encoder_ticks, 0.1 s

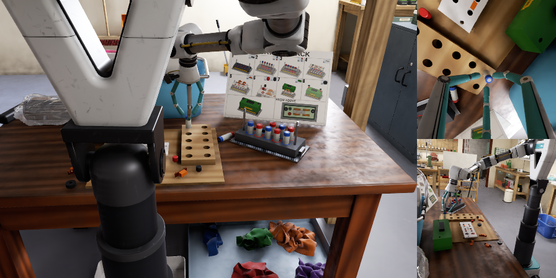R joints 64 21 -87 79 58 -71 51, 677 -49 93, 20 4 -98, 96 17 21, 35, tips 0 -24 200, 20 12 200, -21 12 199. Torso joints 480. Base. Camera -447 -154 596, 88 2 -47, 3 -100 0
2777,2287,1059,2943,2705,1238,2632,35,0,-24,200,20,12,200,-21,12,199,480,0,0,2048

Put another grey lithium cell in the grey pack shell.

2772,2284,1057,2932,2703,1245,2628,34,0,-24,200,20,12,200,-21,12,199,480,0,0,2048
